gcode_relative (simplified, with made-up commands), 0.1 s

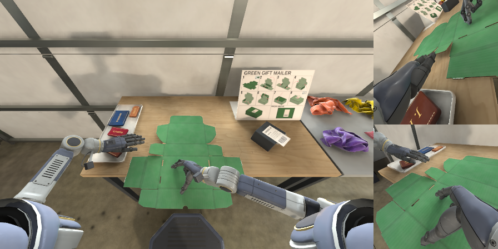R 312 40 803, -24 63 -74, 94 34 -2, 96, tips 15 -12 123, 24 106 124, 6 106 125, -10 41 66, -22 39 60. L 448 311 784, 10 -19 -98, -52 83 -22, 29, tips 55 -104 74, 27 -144 97, 4 -153 103, -18 -145 97, -40 -123 85. Base. Head 0 49. Camera 109 1 1402, 66 0 -75, 0 -100 0

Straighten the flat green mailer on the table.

T2 G91 G1 X9.1 Y-4.9 Z-9.4 A-1.3 B-0.7 C-0.3 S29.0
